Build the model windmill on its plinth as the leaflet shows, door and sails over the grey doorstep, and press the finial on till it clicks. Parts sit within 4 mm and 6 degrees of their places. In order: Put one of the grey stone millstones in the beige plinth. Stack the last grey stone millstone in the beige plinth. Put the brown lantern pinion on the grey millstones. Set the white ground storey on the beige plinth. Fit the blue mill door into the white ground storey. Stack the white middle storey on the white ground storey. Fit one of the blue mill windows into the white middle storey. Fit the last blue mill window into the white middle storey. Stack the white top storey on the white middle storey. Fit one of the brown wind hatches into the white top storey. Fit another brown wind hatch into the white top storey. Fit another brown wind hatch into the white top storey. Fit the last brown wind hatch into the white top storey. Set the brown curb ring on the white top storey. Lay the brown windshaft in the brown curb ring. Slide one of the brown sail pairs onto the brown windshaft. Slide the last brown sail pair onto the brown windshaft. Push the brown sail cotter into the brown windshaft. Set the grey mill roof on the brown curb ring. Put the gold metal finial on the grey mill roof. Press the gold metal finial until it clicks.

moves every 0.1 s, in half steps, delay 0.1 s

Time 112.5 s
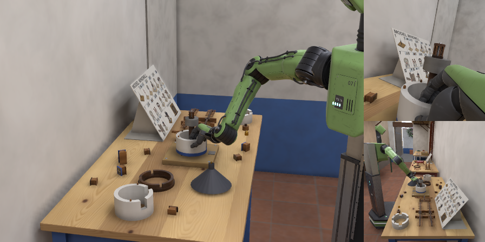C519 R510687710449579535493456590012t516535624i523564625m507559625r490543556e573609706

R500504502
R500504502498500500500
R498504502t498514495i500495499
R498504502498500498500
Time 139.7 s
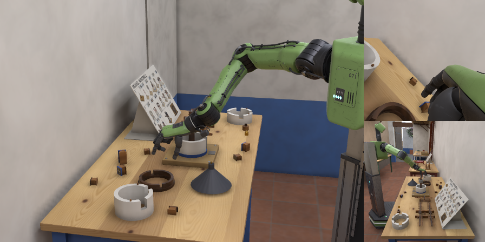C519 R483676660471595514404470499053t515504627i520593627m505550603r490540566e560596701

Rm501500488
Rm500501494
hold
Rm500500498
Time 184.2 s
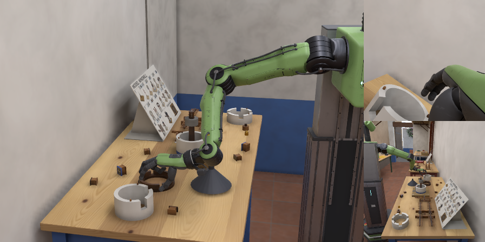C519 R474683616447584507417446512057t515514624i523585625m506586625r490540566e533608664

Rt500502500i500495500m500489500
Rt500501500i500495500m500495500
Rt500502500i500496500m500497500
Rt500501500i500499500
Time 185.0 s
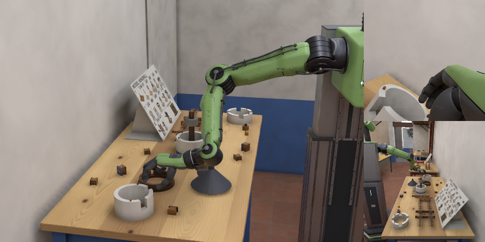C519 R474683616447584507417446512031t515524624i523570625m506570625r490540566e533608664

hold
hold
Rt500499500
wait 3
R502500499
hold
hold
R499504491501500497500
R496512483498502494500
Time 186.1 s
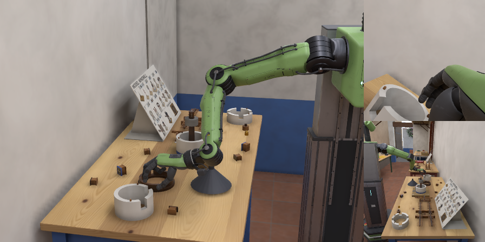C519 R474683616447584507416446512035t515522624i524572626m506572626r490540566e533608664

R493520476498502489500
R492526474498502489500
R495530482498500489500
R498532494499500491500
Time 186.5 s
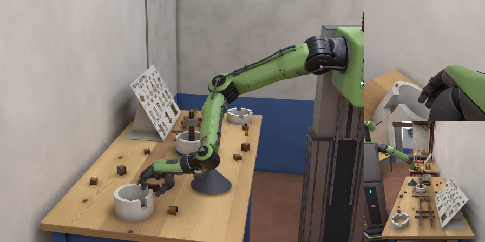C519 R473688611454588507413453514035t515522624i524572626m506572626r490540566e536616663

R500526500500500493500
R500516500499500496500
R500508500
hold
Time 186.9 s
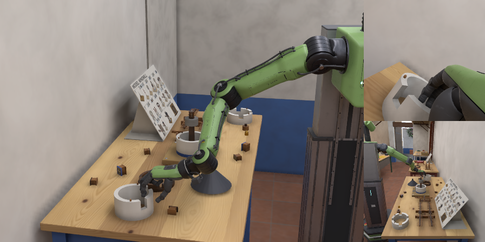C519 R473693610458591507410458514035t515522624i524572626m506572626r490540566e538621663

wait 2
Rt500505500i500494500m500494500
hold
Rt500505500i500493500m500494500
Rt500504500i500493500m500494500
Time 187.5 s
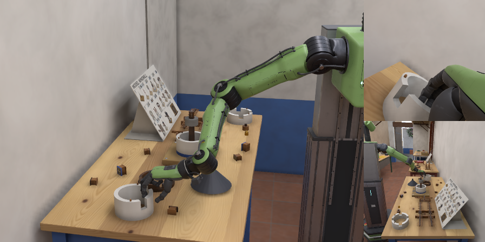C519 R473694610458591507410458514027t515525624i524568626m506568626r490540566e538621663

Rt500504500i500493500m500494500
Rt500504500i500493500m500494500
Rt500504500i500498499m500494499
Rt500505500m500494499
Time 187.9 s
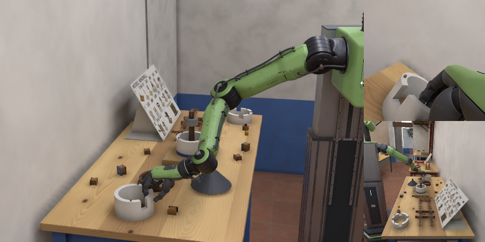C519 R473693610458591507410458514016t515530624i524561626m506561626r490540566e538621663

Rt500504499i499495499m500497499r500500499
Rt501512496i499490498m499494497r500500497
Rt502519493i498487496m499490495
Rt502521492i498488495r500500497
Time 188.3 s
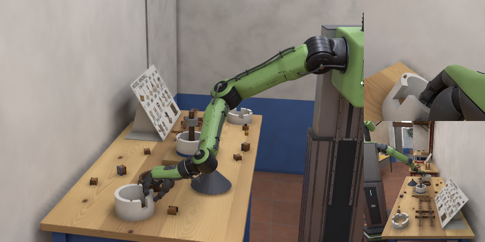C519 R473693610458591507410458514013t515531625i524559626m506559626r490540565e538621663

Rt502521492i498487495m499489495r500500497
Rt502521493
Rr500500497
Rm500489495r500500497
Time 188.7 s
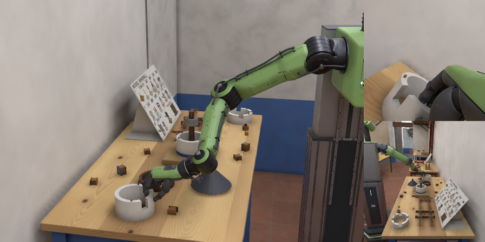C519 R473694610459591507410458514011t515532624i524558626m506559626r490540561e538621663

hold
Rr500501497
hold
hold
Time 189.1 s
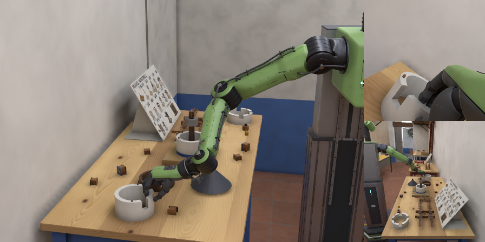C519 R473694610459591507410458514011t515532624i525558626m507559626r490541558e538621662

Rr500501499
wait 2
R501492502
R501480502e497480502
R498468501e498466501
R500462500e498464501
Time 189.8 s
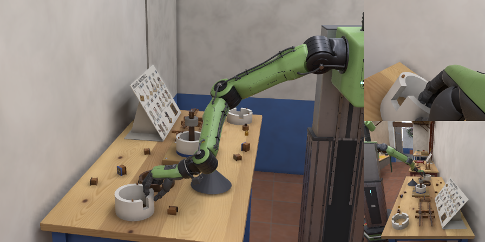C519 R473692610458591507410458514011t515532624i525557626m507559626r490542556e538620663

R503472501t504521493r500501499e498474501
hold
hold
hold
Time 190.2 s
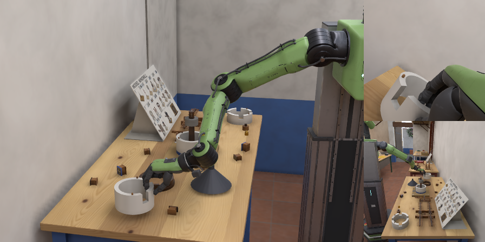C519 R473687610458591507410458514011t515532624i525557626m507559626r490543556e538615663

hold
hold
R509488484498492501500
R520478465500484500500
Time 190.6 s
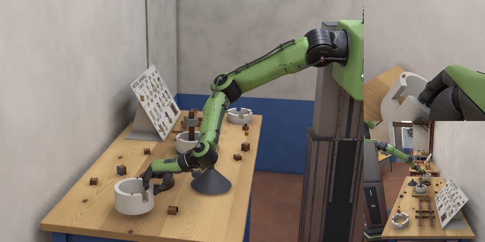C519 R473687610458591507410458514011t515532624i525557626m507558626r490543555e538615663

R532470447500476500500
R539464436500470500500
R543460428500466500500
R546458426500466500500
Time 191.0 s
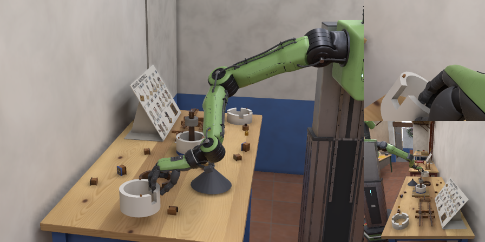C519 R480681598459591498409458496011t515532624i525557626m507558626r490543555e536609662

R549458426500464500500t504522492i497488496
R548456427498464501500
R549456429498466501500
R550456428498466501500
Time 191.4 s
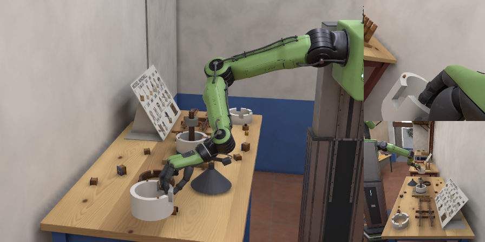C519 R491672582461591487413459473011t516532624i524558626m507558626r490543555e532600659

R553454428497464499500
R554452430498464501500
R554452430498464501500
R555450432498466501500e491442461
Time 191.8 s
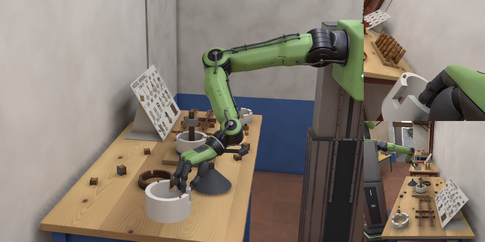C519 R503663567466591477423459451011t516532624i524558626m507558626r490543555e529591653

R558448432498466501500e493440457
R559448434498466501500e497450463
R559448434498464501500
R559446437498464501500
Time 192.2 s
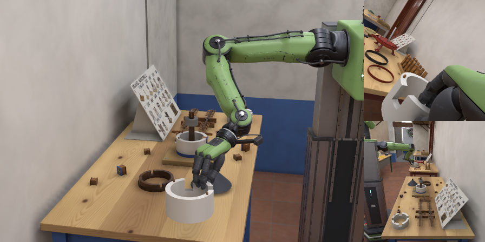C519 R516652552472591468438458434011t516532624i524558626m507558626r490543555e528579644

R561444440498466501500
R563442443498466501500
R565440447499464503500
R563440451499466503500
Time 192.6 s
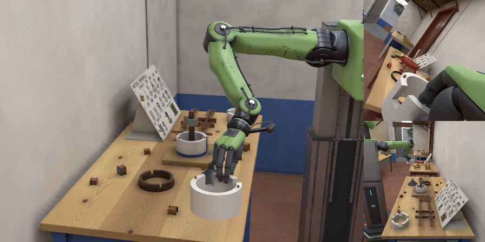C519 R530641540480590462458457420011t516532624i524558626m507558626r490543555e529566636

R558442457498468501500
R553448464498472501500
R541460475500478500500
R528472484500486500500
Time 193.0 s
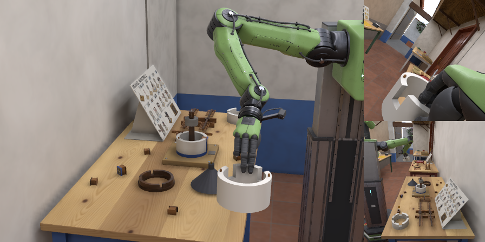C519 R542629531488590458478457413011t516532624i524558626m507558626r490543555e532555630

R514484493500492500500
hold
hold
R498496501497500499500
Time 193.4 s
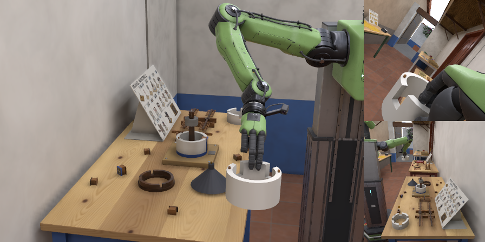C519 R545627529490590458482457411011t516532624i524558626m507558626r490543555e534552628

hold
R501498502
hold
B496500495
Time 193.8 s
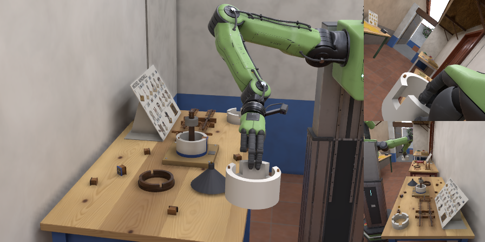C519 R545627529491590458482457412011t516532624i524558626m507558626r490543555e533552629

B489500485
B480500473
B472501462
R500494510 B465502452
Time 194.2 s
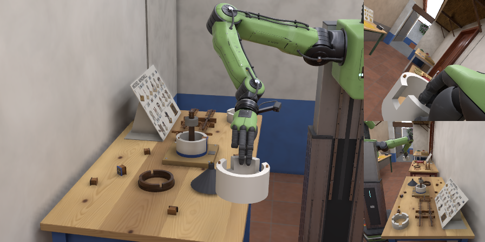C519 R538627540488590459477457413011t516532624i524558626m507558626r490543555e532552638

R499496508 B459502444
B453503438
R501496501499502501500 B448503432
B445504427
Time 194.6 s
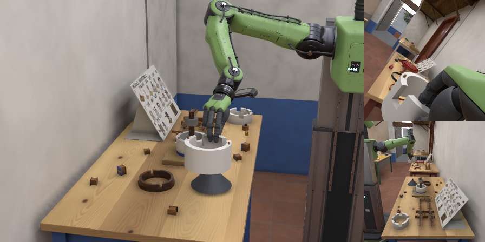C519 R520627582481590461462457418011t516532624i524558626m507558626r490543555e532553676

R504496504 B442504423
B441504421
B441504421
B442504421
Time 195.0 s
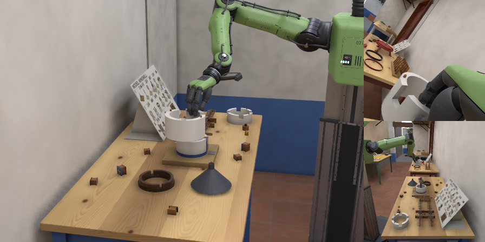C519 R509627641472590466444456430011t516532624i524558626m507558626r490543555e542553728

B444504425
B447504430
B452503437
Rt502522492m499490495 B457503445
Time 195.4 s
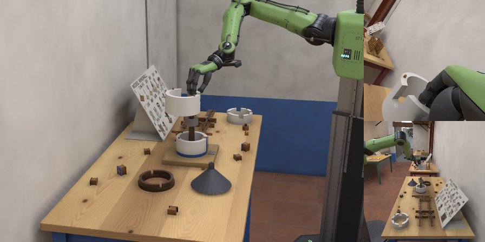C519 R512627698465590473430456444011t516532624i524558626m507558626r490543555e563553776

B464502452
R499500494 B471502462
B479501472
R499500494 B486501483
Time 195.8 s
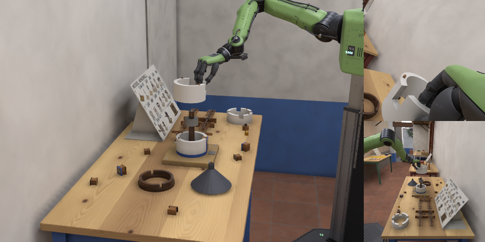C519 R520627732462590478423456454011t516532624i524558626m507558626r490543555e583553805

R497500491
hold
hold
hold
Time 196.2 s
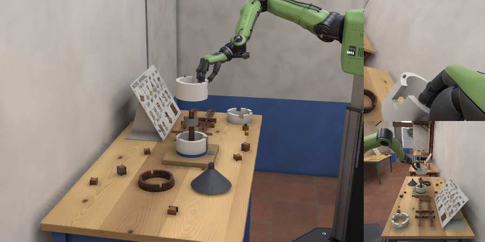C519 R521627735462590479422456455011t516532624i524558626m507558626r490543555e588553810

R504496503500498500500
hold
hold
hold
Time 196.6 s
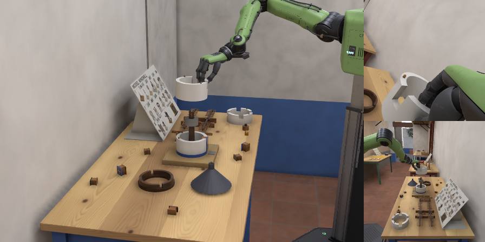C519 R521627735462590479422456455011t516532624i524558626m507558626r490543555e588553810

hold
hold
R502498500
R502504500e500508500
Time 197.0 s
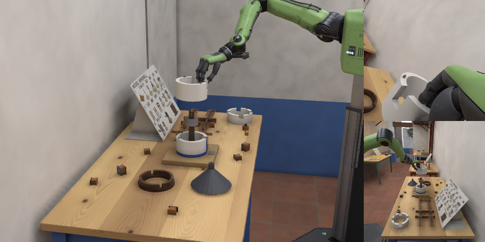C519 R521627735462590479422456455011t516532624i524558626m507558626r490543555e588553810

R500516500e502520502
R500530500e502534502
R500540500e500540500
R500550498e499542496
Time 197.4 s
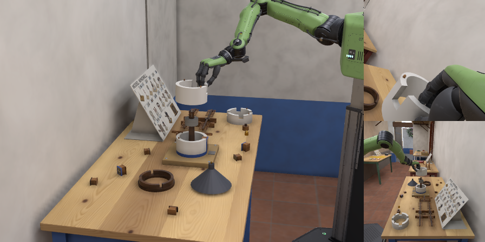C519 R521632735462590479422457455011t516532624i524558626m507558626r490543555e588556810

R500552498e499542496
R500548498e500544500
R500548498e500546502
R500546498e502546502
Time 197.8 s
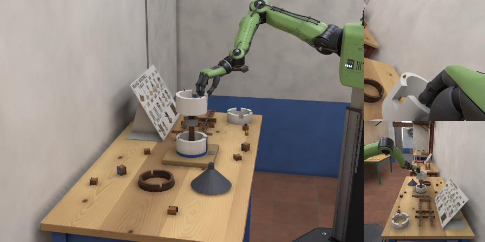C519 R521643735463591480422458454011t516532624i524558626m507558626r490543555e588566809

R500546498e502546502
R500544498e501548504
R500544498e501546504
R500546498e500546502
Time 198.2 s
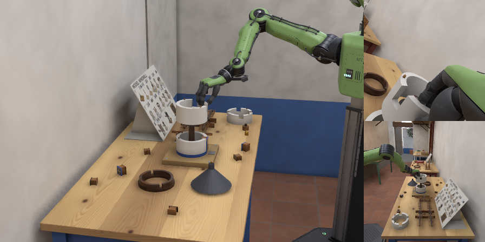C519 R521653735463591480422458454011t516532624i524558626m507558626r490543555e587576809

R500546498e500546502
R500544498e502546502
R500540498e503548505
R500532498e505548509
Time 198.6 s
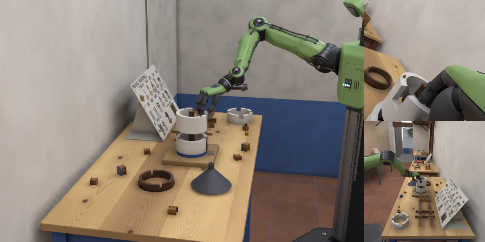C519 R521663735463591480422457454011t516532624i524558626m507558626r490543555e588586809

R500520500e503532506
Re501512504
hold
hold
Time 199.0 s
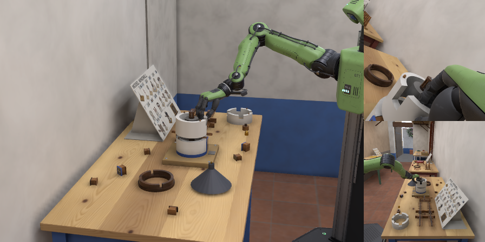C519 R521667735462590479422457455011t516532624i524558626m507558626r490543555e588592810

hold
hold
R502496498498498502500
R503494494498496500500
R503494494498494500500
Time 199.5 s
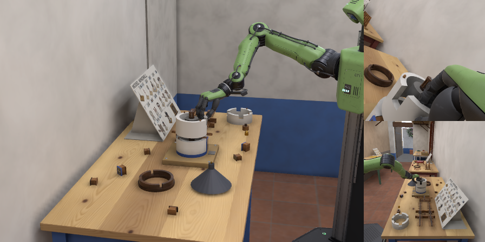C519 R521666735462590478422456454011t516532624i524558626m507558626r490543555e588592810

R501496496
hold
hold
hold
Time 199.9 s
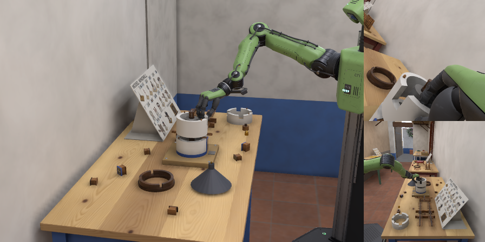C519 R522666734463590477423457453011t516532624i524558626m507558626r490543555e588592811

R502500500
R500506500e501514504
R500510498e502516502
R500508498
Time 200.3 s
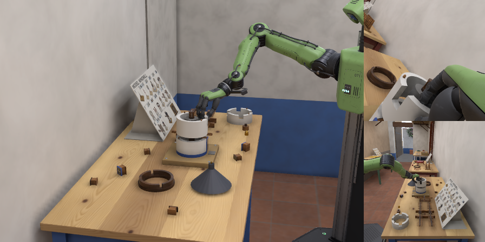C519 R522666734463590477423457453011t516532624i524558626m507558626r490543555e588593811

hold
hold
hold
hold
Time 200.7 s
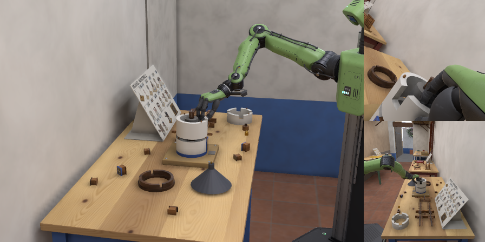C519 R522668734463590477423457453011t516532624i524558626m507558626r490543555e588594810

R500500500500498500500
hold
R500498500
R500498500
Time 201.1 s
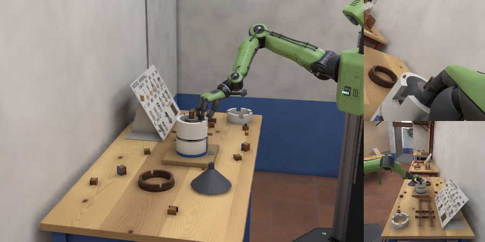C519 R521668734464590477424457452011t516532624i524558626m507558626r490543555e588594811

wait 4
R502500500
hold
hold
hold
R502500500
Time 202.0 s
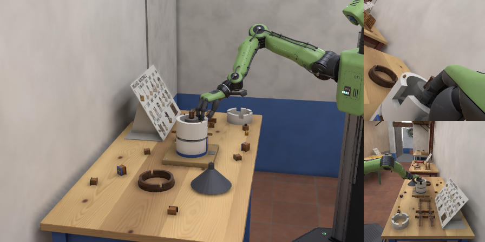C519 R521668734464590477424457452011t516532624i524558626m507558626r490543555e588594811

R502506500t504522492i497487495m499491496e500510500
R500510498e500514500
R500508498
hold
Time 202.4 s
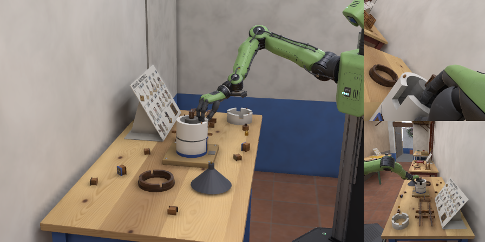C519 R522670734464590477424457452011t516532624i524558626m507558626r490543555e588596811

hold
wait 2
R500498500
R500500500500500500500
hold
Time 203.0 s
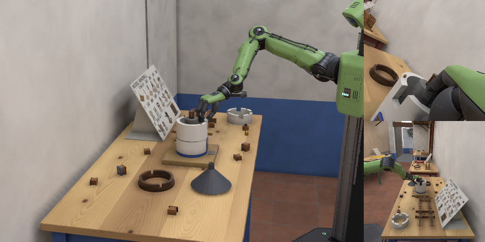C519 R521670734464590477424457452011t516532624i524558626m507558626r490543555e588596811

R500500500
R500500500500500500500
hold
hold
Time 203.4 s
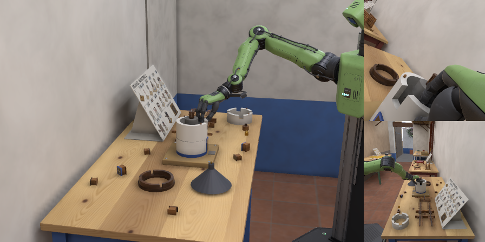C519 R521670734464591477423458452011t516532624i524558626m507558626r490543555e588596810

R500500500t501511497i499493498m499495498
Rt500499500i500499500m500499500
Rt500498500i500501500m500501500
Rt500497500i499502500m500503500
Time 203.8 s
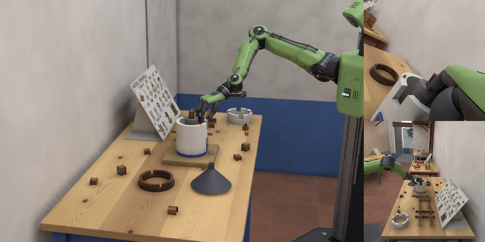C519 R521670734464591477423458452013t516531624i524559627m507559626r490543555e588595810

Rt500497499i499504499m500504499
Rt500495500i500508499m500507499r500499503
R500500500500500500500t500498500i500506499m500505499r500499505
Rt499500501i500503500r500499505
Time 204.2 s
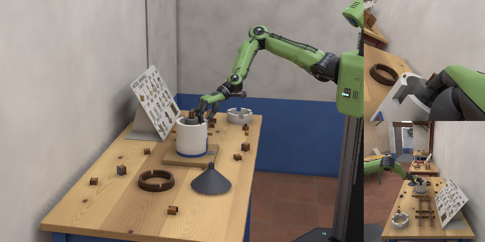C519 R521670734464591477423458452022t516527624i524565626m507564625r490542557e588596810

Rm499503501r500499505
Rr500499505
Rt500501500r500499505
Rm500503501r500499503
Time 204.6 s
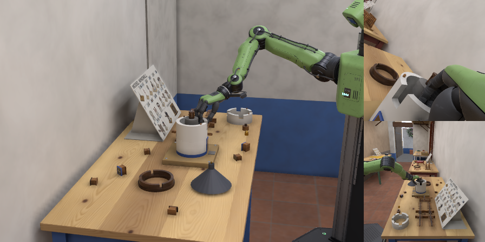C519 R521670734464591477423458452023t515527625i524566626m506565625r490541564e588596810

R500496498
R502494498498500502500
R504488499497500506500
R508480499497502510500
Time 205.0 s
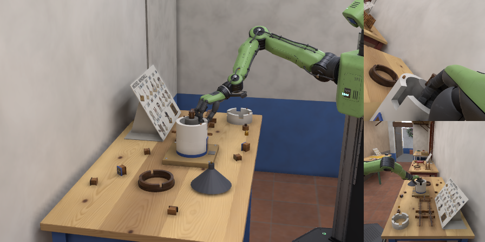C519 R522669734463590476424456452023t515528625i524566626m506565625r490540566e588596811

R508476497496504512500
R509480493499506508500m500499500
R507486493501504504500
R505494495502502502500
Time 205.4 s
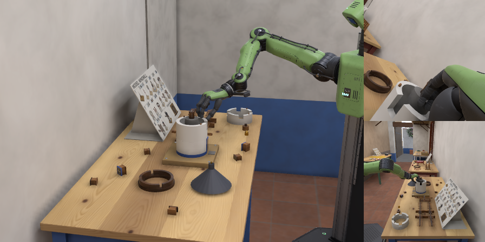C519 R523665733457587476425451455024t515528625i524566626m506567626r490540566e590598814

hold
hold
hold
hold
